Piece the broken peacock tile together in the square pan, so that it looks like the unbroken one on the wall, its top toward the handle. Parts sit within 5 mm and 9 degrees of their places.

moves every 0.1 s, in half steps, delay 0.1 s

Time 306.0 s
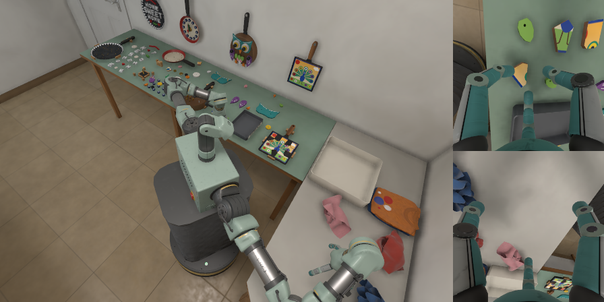C553 R611732289500600500431500573142t500418647i571541647m429541647e559702252 L499773521498596527493473596052t500534647i530483647m471483647e431704514

L497522499t500496500i496502500m504502500
L497516499t500488500i489506500m511506500
Lt500488500i489506500m511506500
L497504499t500498500i496502499m503502499
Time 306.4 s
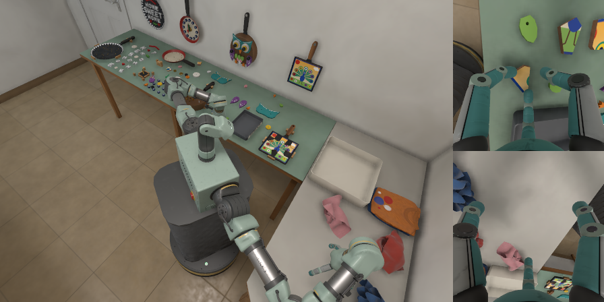C553 R611732289500600500431500573142t500418647i571541647m429541647e559702252 L499777521498596527493473596041t500527647i526486647m475486647e432704514

Lt500496498i490504496m510504496
Lt500493497i485506494m515506494
Lt500490496i483507493m518507493
L498500501
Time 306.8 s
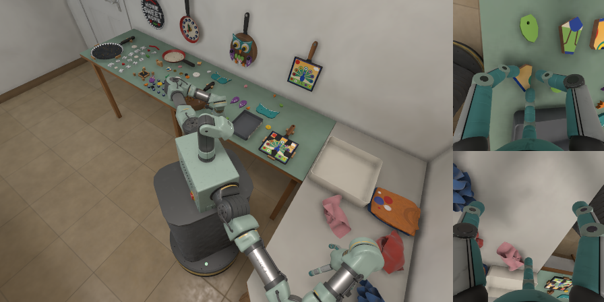C553 R612732289500600500431500573142t500418647i571541647m429541647e559702252 L499777521498596527493473596032t500518644i525491647m475491647e432704514

hold
Lt500499500
Lt500501500
L497488499t500501500
L497476499500502500500
L500456500498506501500
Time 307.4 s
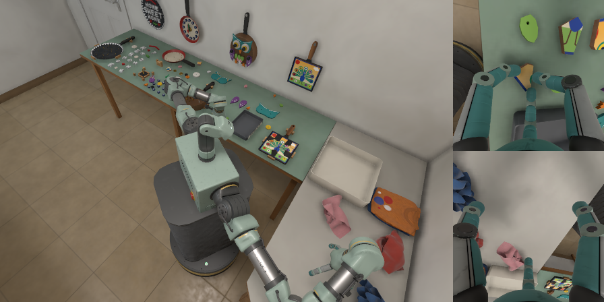C553 R611732289500600500431500573142t500418647i571541647m429541647e559702252 L498777521498596527493473596030t500516642i526492646m475492646e432704514

L503438498497514502500
L513416494495528503500
L528404488491544505500
L559406478488560507500
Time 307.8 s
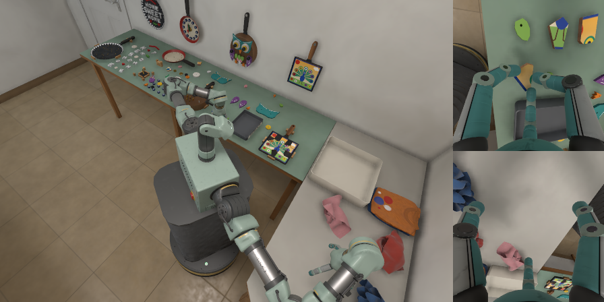C553 R611732289500600500431500573142t500418647i571541647m429541647e559702252 L499767521499597526501474597030t500516642i526492646m475492646e430704514

L591420466486572508500
Re502498499 L620450455488578507500e620462540
L634476447490580506500e635460533
L640492446490580503500
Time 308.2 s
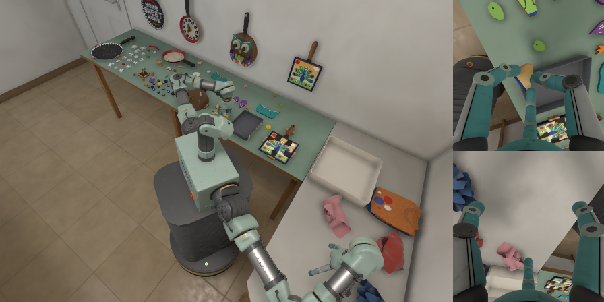C553 R611732289500600500431500573142t500418647i571541647m429541647e559702252 L517753514504599517547483587030t500516642i526492646m475492646e450697520

L639498444489580502500
L637496445490580499500
L637498445491580496500
L638498447493580492500
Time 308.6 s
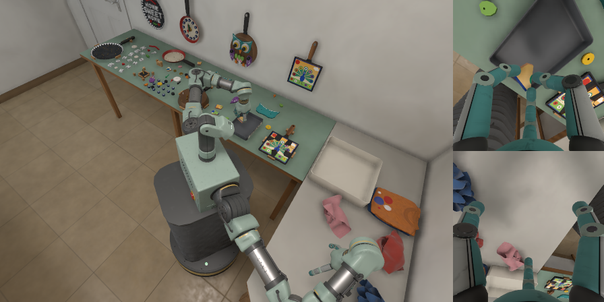C553 R612732289500600500431500573142t500418647i571541647m429541647e559703252 L543752504508599507584489554030t500516642i526492646m475492646e474693522

L640500446494582490500
L638504447496582489500
L634514447497580488500
L614538457498580485500
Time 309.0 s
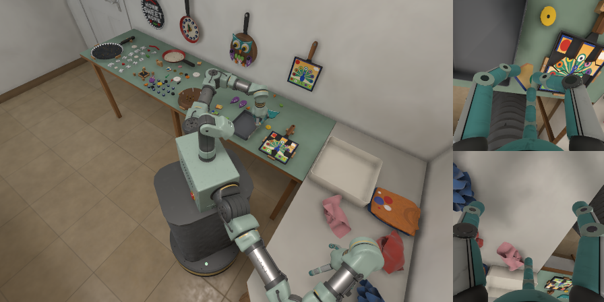C553 R612732289500600500431500573142t500418647i571541647m429541647e559703252 L569753494514599497599486506030t500516642i526492646m475492646e497693518

L590564467497578483500
L554578481499572482500
L525578492500562484500
L506564499502546487500
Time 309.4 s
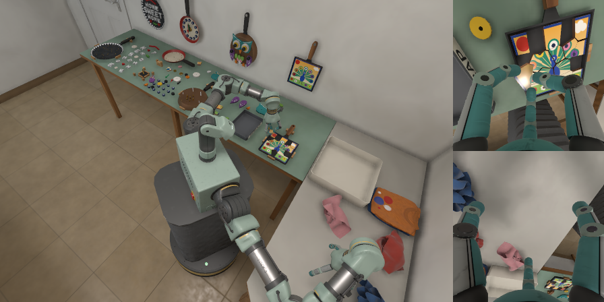C553 R612732289500600500431500573142t500418647i571541647m429541647e559703252 L585762488519597489591478465030t500516642i526492646m475492646e506698515

L499546503501532490500
L497526502
L497510502501506497500
hold
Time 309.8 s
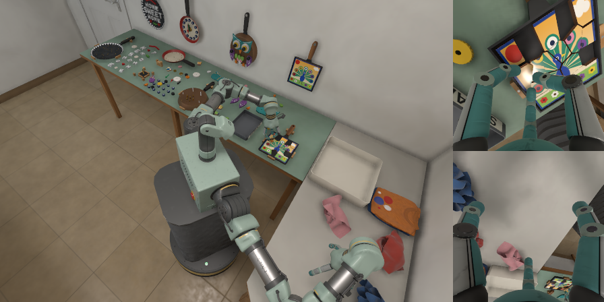C553 R612732289500600500431500573142t500418647i571541647m429541647e559703252 L586772487522596484579473445030t500516642i526492646m475492646e505705515

hold
hold
hold
hold
L497496502
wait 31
L497498499503500510500
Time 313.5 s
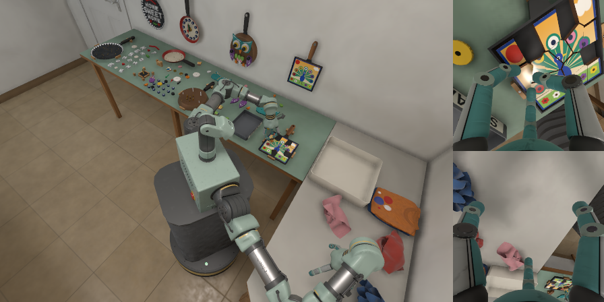C553 R612732289500600500431500573142t500418647i571541647m429541647e559703252 L586772487522596485579473445030t500516642i526492646m475492646e505705515

L499498498506500517500
L503496498508500525500
L503496498508500525500
L502500499504500519500
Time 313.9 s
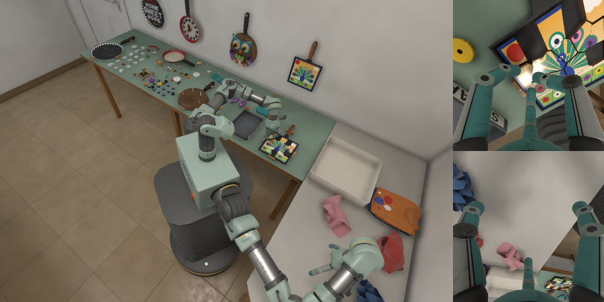C553 R612732289500600500431500573142t500418647i571541647m429541647e559703252 L586773487509599489582486444030t500516642i526492646m475492646e513702511

L497504499
L497506502501500502500
L496504500
L500502500
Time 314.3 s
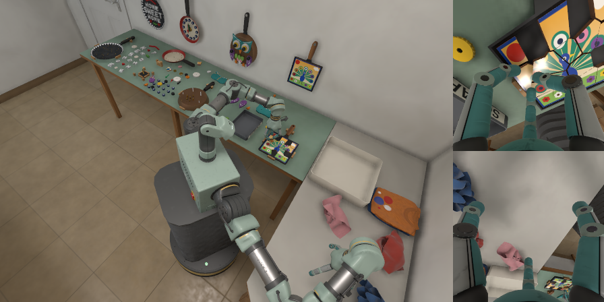C553 R612732289500600500431500573142t500418647i571541647m429541647e559703252 L586774487506599489582490444030t500516642i526492646m475492646e515701510

L502500499
L503498498
L503498498
hold
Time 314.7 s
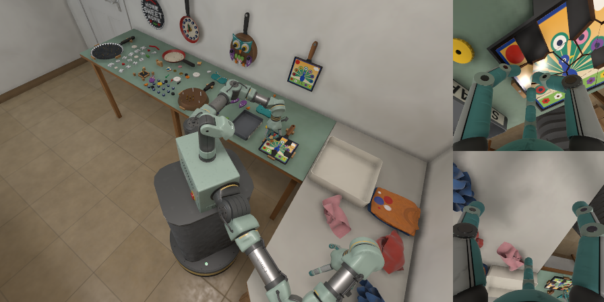C553 R612732289500600500431500573142t500418647i571541647m429541647e559703252 L587774487506599490582490444030t500516642i526492646m475492646e516702510

L498498501498500497500
L495500503497500490500
L490502503495500484500
L490504503493500481500
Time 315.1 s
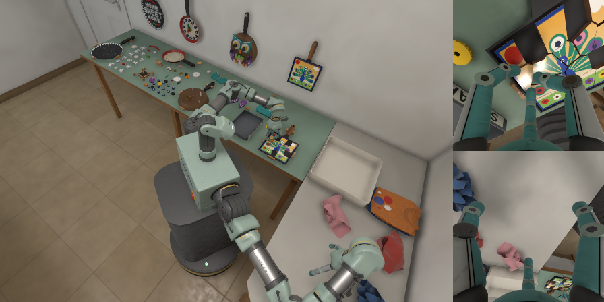C553 R612732289500600500431500573142t500418647i571541647m429541647e559703252 L587774487509599489582486444030t500516642i526492646m475492646e515702510

L490504503492500479500e459516520
L492502502492500484500
L492502502494498487500
hold
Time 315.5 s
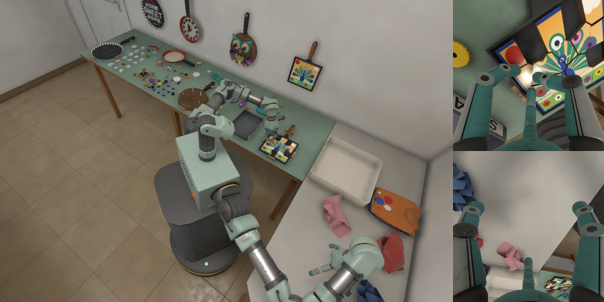C553 R612732289500600500431500573142t500418647i571541647m429541647e559703252 L586775487521597484579474445030t500516642i526492646m475492646e507705514

hold
hold
hold
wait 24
L499498498i483506494m516505494
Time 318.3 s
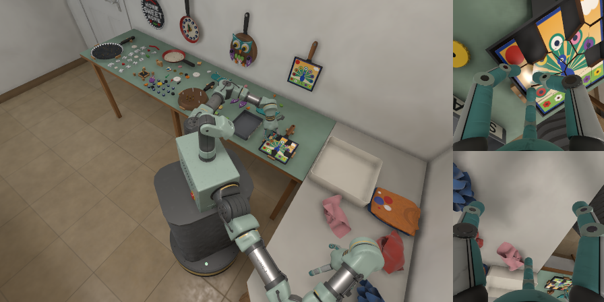C553 R612732289500600500431500573142t500418647i571541647m429541647e559703252 L586775487522596484579473446030t500516642i526492646m475492646e506706515

L501498497t500503501i488503495m512503495
L502498496t500511503i496498498m503498498
Lt500516504i503493500m497491500
Lt500513503i505492501m496490501
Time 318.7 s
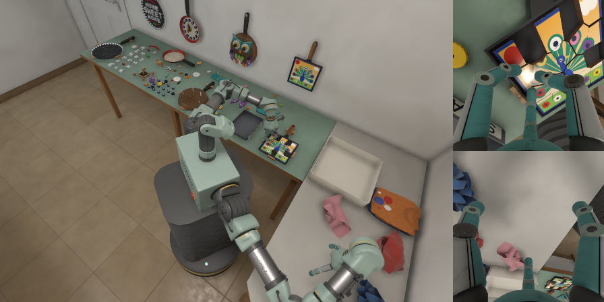C553 R612732289500600500431500573142t500418647i571541647m429541647e559703252 L587775487522596484579473446034t500523644i526492646m475492646e506706515

L498494501i505492501m495492501
L498486501i502495500m497496500
L498476501t500501500i500496500m498498500
L497456502498496501500i499499500m500501500
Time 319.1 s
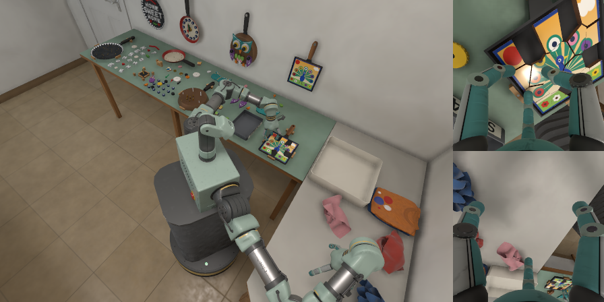C553 R612732289500600500431500573142t500418647i571541647m429541647e559703252 L587774487522596484579473446050t500532647i529484646m471483646e506705514

L493438504498488504500t500497500i497502500m503502500
L482418513495470508500t500499500i499501500m501501500
L470408523494452513500t500496499i496503499m504503499
L446416542493432519500t500498500i498501500m502501500
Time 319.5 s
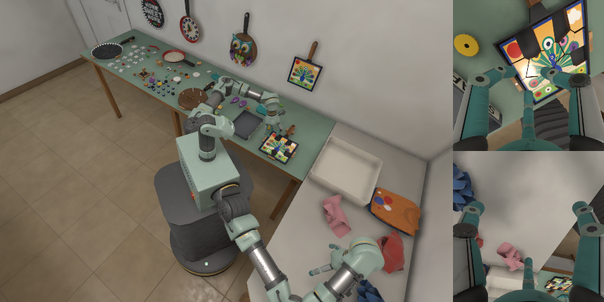C553 R612732289500600500431500573142t500418647i571541647m429541647e559703252 L585763488521597484586474455047t500531647i527484646m472484646e505700515

L427434558491420524500t500497499i496502499m504502499
L412462572492414526500t500500501i499500501m501500501
L407482577494412525500t500497499i496502499m504502499
L403494580496410524500t500501501i501500501m499500501
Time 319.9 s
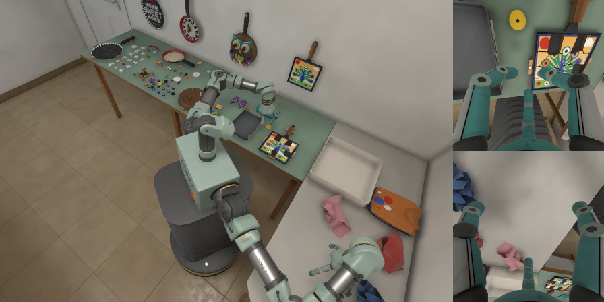C553 R612732289500600500431500573142t500418647i571541647m429541647e559703252 L572752499514598488599486503041t500529646i525486646m475486646e496693518

L403496580497410523500
L403498580501408521500
L403498580502410520500i501499500
L403498580505410520500
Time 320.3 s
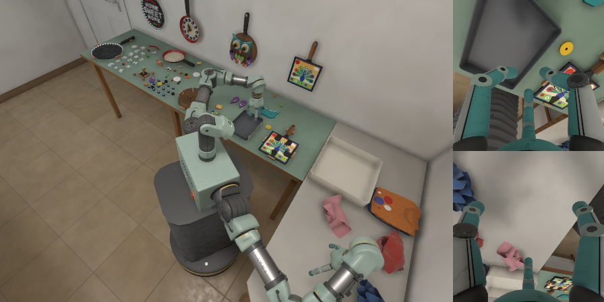C553 R612732289500600500431500573142t500418647i571541647m429541647e559703252 L555752513506600493582499557042t500529647i525486647m475486647e482693521

L404498581505410520500
L403498580509408518500
L403498580509408515500
L405498579511408514500
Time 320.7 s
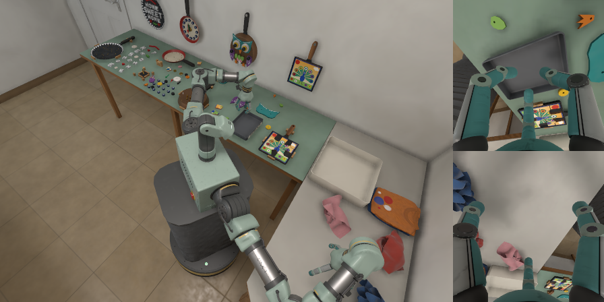C553 R612732289500600500431500573142t500418647i571541647m429541647e559703252 L535752530496600498531503595042t500529647i525485647m475486647e467694522

L405498579514410515500
L405498579515410514500
L403498580517410513500
L403500580519410512500
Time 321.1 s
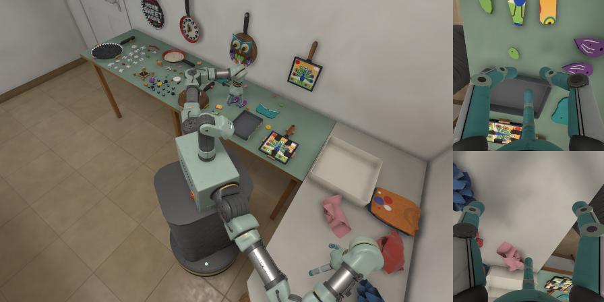C553 R612732289500600500431500573142t500418647i571541647m429541647e559703252 L518752544488599502474495596042t500529647i525485647m475486647e458696521

L405506579521410511500
L411522573522410510500
L418542566524412509500
L438562549524420509500
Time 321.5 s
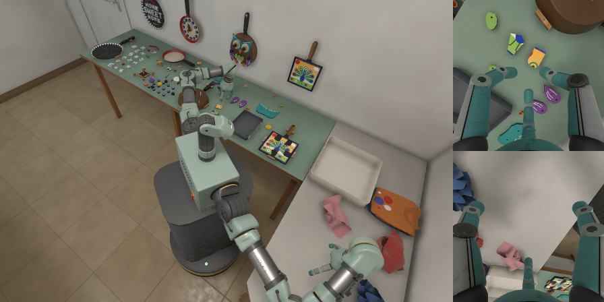C553 R611732289500600500431500573142t500418647i571541647m429541647e559703252 L503755556481598505432483571042t500529647i525485647m475486647e453697521

L460570531523430507500
L480566514518448503500
L493552504513466502500
Re502498499 L497530499507482500500e508502502
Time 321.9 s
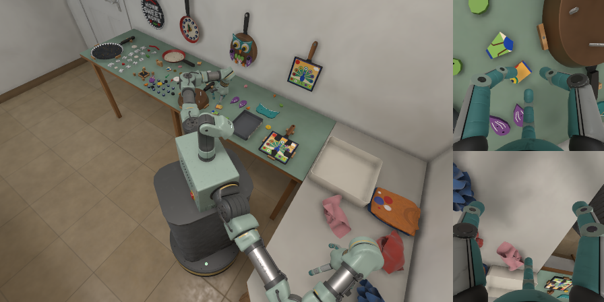C553 R612732289500600500431500573142t500418647i571541647m429541647e559703252 L496767562474596508411473536042t500529647i525485647m475486647e452701521

hold
hold
hold
hold
hold
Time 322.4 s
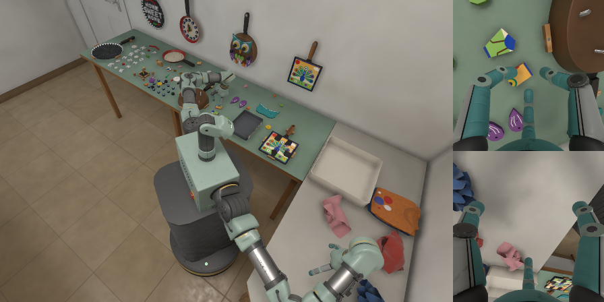C553 R611732289500600500431500573142t500418647i571541647m429541647e559703252 L496770562473596509409472530042t500529647i525485647m475486647e452701521

hold
hold
L499496498
hold
hold
L499498498
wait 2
L500508500
L500516500499502498500
L500526500
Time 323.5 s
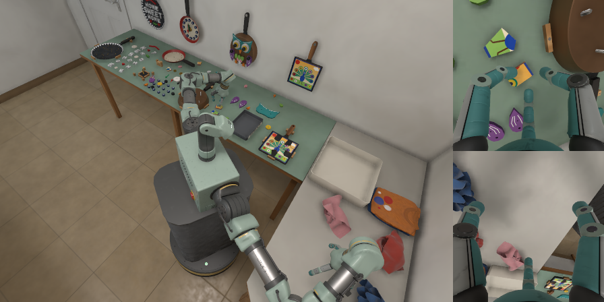C553 R611732289500600500431500573142t500418647i571541647m429541647e559703252 L496771562473596509409472531042t500529647i525485647m475486647e453702521

L499528498
L500528500500502500500
L499522498t500495500i496502500m504502500
L499514498t500487500i490506500m511506500
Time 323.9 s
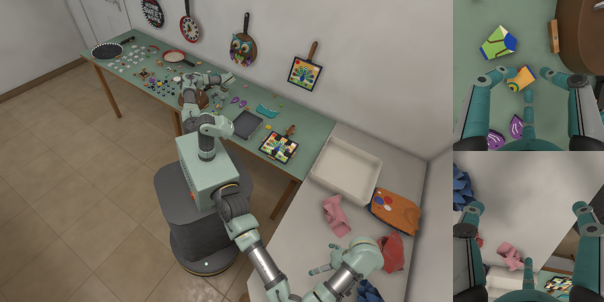C553 R611732289500600500431500573142t500418647i571541647m429541647e559703252 L496776562474596509409472532041t500528647i525486647m475486647e454703521

L499508498i490506500m511506500
Lt500497499i497502499m504502499
Lt500495497i490504496m510504495
Lt500492496i485506493m515506493
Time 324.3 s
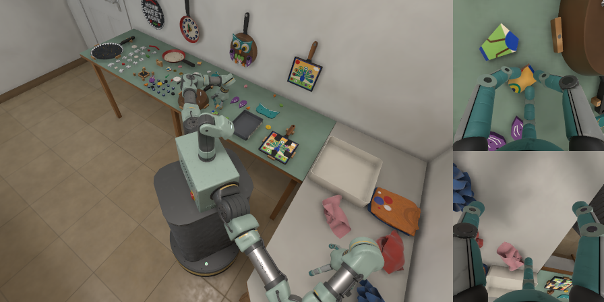C553 R612732289500600500431500573142t500418647i571541647m429541647e559703252 L497777562474596509409473532027t500519646i521490647m479490648e454703521

Lt500490496i483507493m518507492
Lt500494497
Lt500498499i483505493
hold
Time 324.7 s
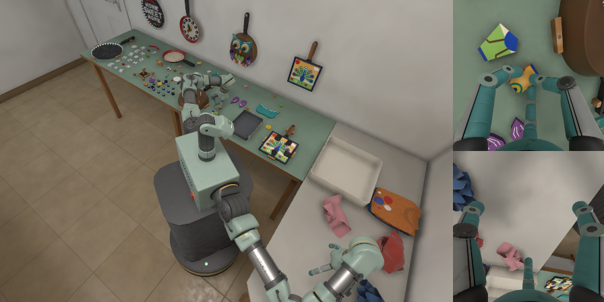C553 R612732289500600500431500573142t500418647i571541647m429541647e559703252 L497778562474596509409473532019t500509642i521494646m479495647e454703521

L497496499
L497488499i483503493
L499474498m517503493
L502452499499504498500
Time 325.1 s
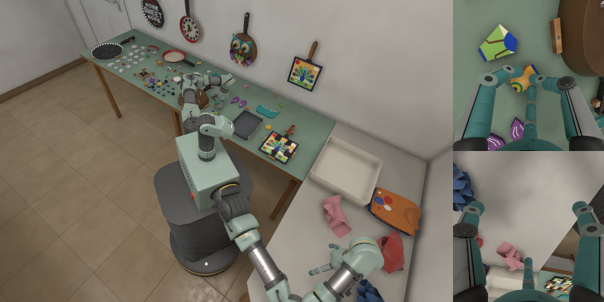C553 R612732289500600500431500573142t500418647i571541647m429541647e559703252 L496777562474596509409472532019t500509642i522495646m479495647e454703521

L504432495499510498500
L513412487496520498500
L526400477495530496500
L557406459494542494500
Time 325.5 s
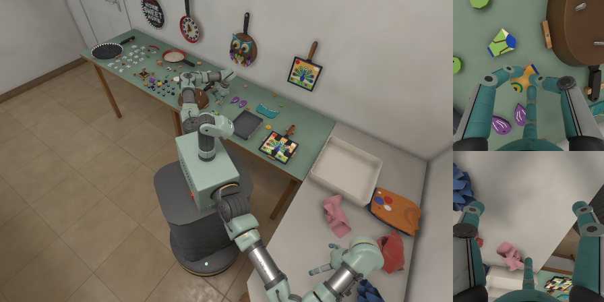C553 R611732289500600500431500573142t500418647i571541647m429541647e559703252 L499762561477597510413475542019t500509642i521495646m479495647e451700521

L587424438494550494500
L611454421492554495500e558474507
L622478412492554495500e572476508
L626492410494554494500
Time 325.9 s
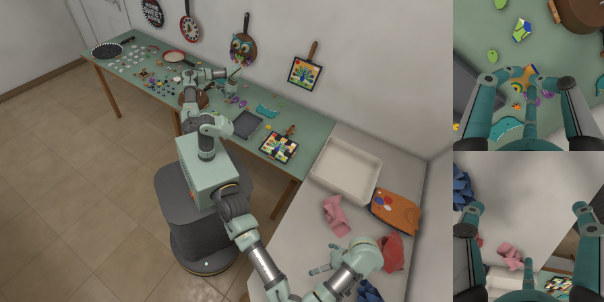C553 R611732289500600500431500573142t500418647i571541647m429541647e559703252 L514753550483598512427479565019t500509642i521495646m479495647e456697521

L625496408496554493500
L625498408497554495500
L625498408497554495500
L626498410500554496500
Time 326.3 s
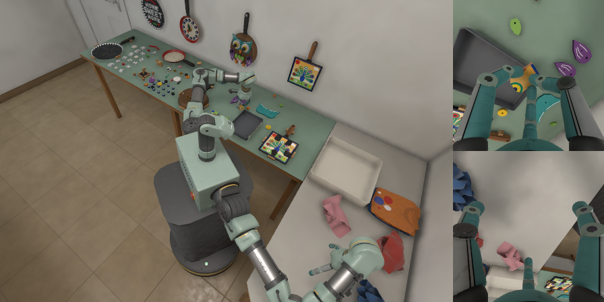C553 R612732289500600500431500573142t500418647i571541647m429541647e559703252 L538752534490598514453483586019t500509642i521495646m479495647e471694522

L626498410500556496500
L626498410501556495500
L626498410501554495500
L624496411504554495500
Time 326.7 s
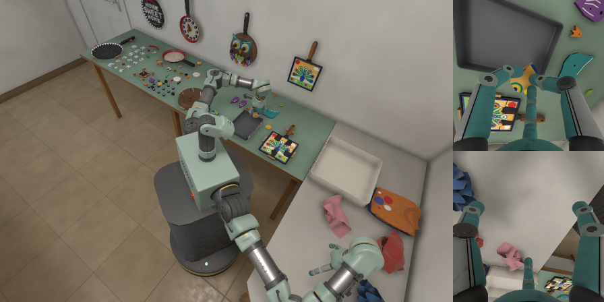C553 R612732289500600500431500573142t500418647i571541647m429541647e559703252 L561752518498599517485483597019t500509642i521495646m479495646e490693520

L624498411504554495500
L624502411505554497500
L620512413505554497500
L604536425508554498500
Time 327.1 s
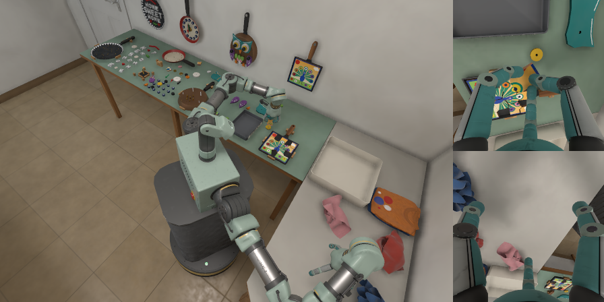C553 R612732289500600500431500573142t500418647i571541647m429541647e559703252 L588753500506598519522480595019t500509642i521495646m479495646e516692509

L581562441510554497500
L550580463510550497500
L525580480508544498500
L508566493506532499500
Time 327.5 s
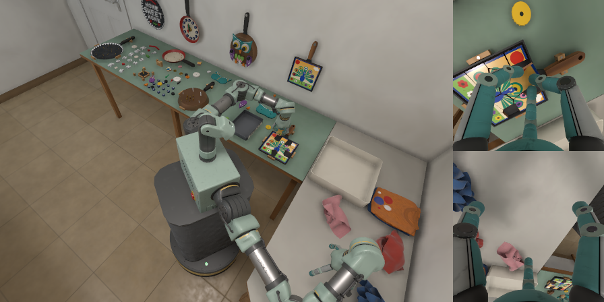C553 R612732289500600500431500573142t500418647i571541647m429541647e559703252 L600764492513597521548475584019t500509642i521495646m479495646e525697503

L499548498503522498500
L498524501
L497508502502504499500
L498498501
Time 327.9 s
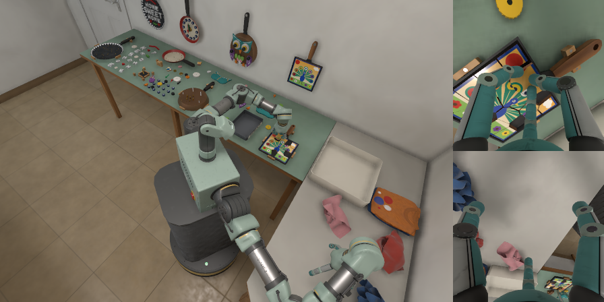C553 R612732289500600500431500573142t500418647i571541647m429541647e559703252 L600773491516596522558473577019t500509642i521495646m479495646e526703503

hold
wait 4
L495498503
hold
hold
